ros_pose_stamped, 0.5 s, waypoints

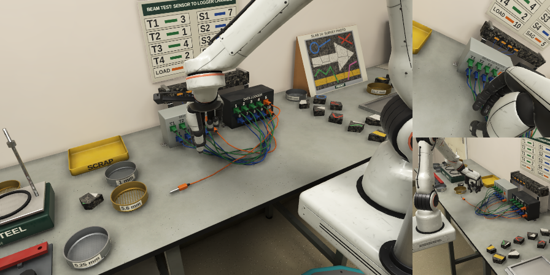R 488 305 104, 2 2 -100, 93 -37 1, 20, tips 22 46 177, 34 86 178, 9 87 178, -14 57 94, -30 56 85. Base. Camera -204 583 539, 80 -35 -49, -44 -89 -9
pose: {position: {x: 0.4885, y: 0.3047, z: 0.1044}, orientation: {x: -0.827, y: -0.562, z: -0.014, w: 0.005}}
gripper: {position: 0.0195}
thumb: {thumb_x: 0.0216, thumb_y: 0.0459, thumb_z: 0.1766}
index: {index_x: 0.0336, index_y: 0.0865, index_z: 0.1780}
middle: {middle_x: 0.0088, middle_y: 0.0870, middle_z: 0.1780}
ring: {ring_x: -0.0141, ring_y: 0.0574, ring_z: 0.0935}
little: {little_x: -0.0304, little_y: 0.0556, little_z: 0.0850}
base: {forward: 0.0000, left: 0.0000, turn_left: 0.000}

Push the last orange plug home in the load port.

pose: {position: {x: 0.4354, y: 0.3418, z: 0.0650}, orientation: {x: -0.665, y: -0.747, z: -0.012, w: 0.013}}
gripper: {position: 0.0194}
thumb: {thumb_x: 0.0216, thumb_y: 0.0458, thumb_z: 0.1764}
index: {index_x: 0.0336, index_y: 0.0864, index_z: 0.1781}
middle: {middle_x: 0.0088, middle_y: 0.0869, middle_z: 0.1780}
ring: {ring_x: -0.0141, ring_y: 0.0575, ring_z: 0.0932}
little: {little_x: -0.0302, little_y: 0.0556, little_z: 0.0851}
base: {forward: 0.0001, left: 0.0000, turn_left: 0.000}
